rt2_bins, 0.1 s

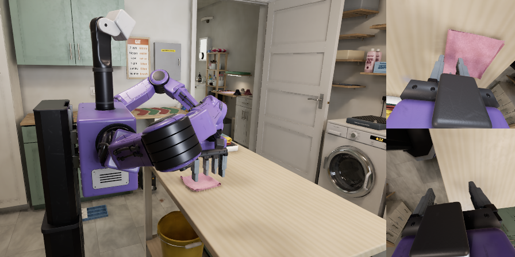R 340 -247 1007, 0 1 -100, 100 4 0, 85. L 480 28 886, 0 1 -100, -99 -13 0, 32. Base. Camera -8 -959 1357, 37 90 -24, 93 -37 2

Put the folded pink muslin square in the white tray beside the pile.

0 129 127 128 128 128 128 24 129 128 127 128 128 128 168 128 128 128
